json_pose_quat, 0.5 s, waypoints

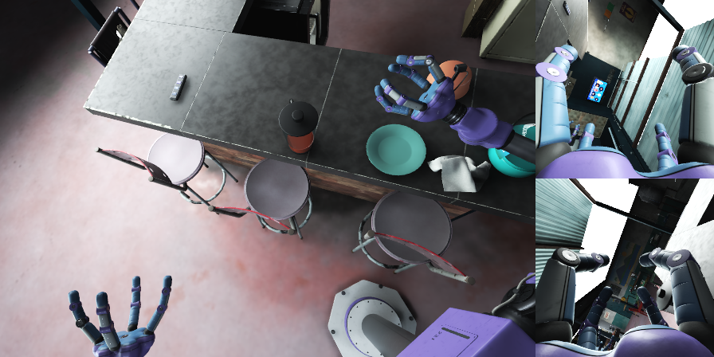R 690 -415 386, 92 31 24, 6 49 -87, 77, tips 0 -49 178, 48 0 178, 0 48 178, -48 0 178. L 692 487 390, 84 -51 19, 47 85 24, 195, tips 0 110 179, 110 0 179, 0 -110 179, -110 0 179. Camera 414 100 1096, 35 -9 -93, -61 -78 -15
{"right": {"position": [0.690, -0.415, 0.386], "rotation": [0.727, -0.407, 0.464, -0.301], "gripper": 0.077, "thumb": [0.000, -0.049, 0.178], "index": [0.048, 0.000, 0.178], "middle": [0.000, 0.048, 0.178], "ring": [-0.048, 0.000, 0.178]}, "left": {"position": [0.692, 0.487, 0.390], "rotation": [0.763, 0.246, 0.586, -0.118], "gripper": 0.195, "thumb": [0.000, 0.110, 0.179], "index": [0.110, 0.000, 0.179], "middle": [0.000, -0.110, 0.179], "ring": [-0.110, 0.000, 0.179]}}

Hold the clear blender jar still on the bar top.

{"right": {"position": [0.692, -0.423, 0.389], "rotation": [0.759, -0.243, 0.559, -0.229], "gripper": 0.078, "index": [0.049, 0.000, 0.179], "middle": [0.000, 0.049, 0.179], "ring": [-0.049, 0.000, 0.179]}, "left": {"position": [0.716, 0.484, 0.401], "rotation": [0.813, 0.037, 0.527, -0.246]}}
